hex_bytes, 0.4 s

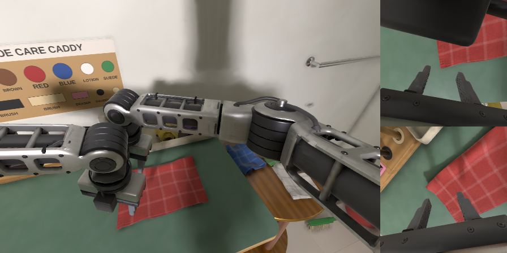R -170 400 343, -17 98 10, 97 18 -13, 54. L -163 399 226, -16 98 10, 97 18 -14, 54. Base. Head -10 37. Camera 1266, 0 60 80, 100 0 0

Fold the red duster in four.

84D7148C574A7455958278438038A27607465A2827800800800800800
